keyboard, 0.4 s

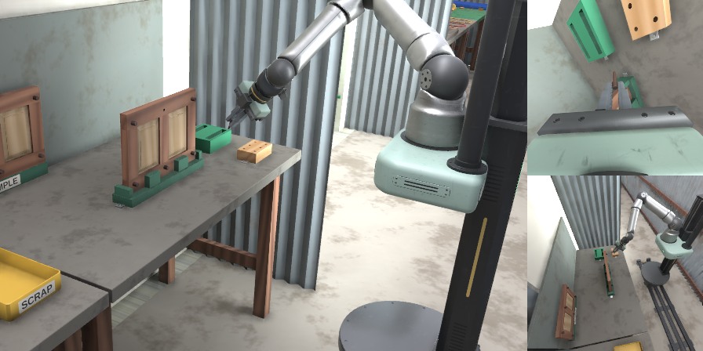R -59 547 1682, -58 76 31, 50 63 -60, 10. Base. Camera 690, 2 39 92, 100 -6 0

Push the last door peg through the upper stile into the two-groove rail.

> a37 r24 s66 i26 q25 l5 x10
